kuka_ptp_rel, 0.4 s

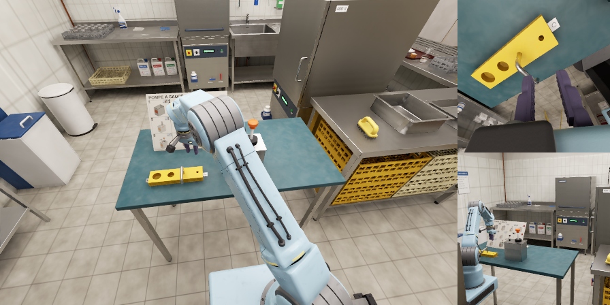R joints -30 47 -9 74 -12 69 26, 624 264 1021, 2 -1 -100, -41 -91 0, 26. Torso joints 588. Base. Camera 21 174 1579, 71 -9 -70, -13 -99 0

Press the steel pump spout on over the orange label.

PTP_REL {A1 -1.31, A2 5.41, A3 5.91, A4 -2.81, A5 -3.14, A6 -4.35, A7 -12.98}
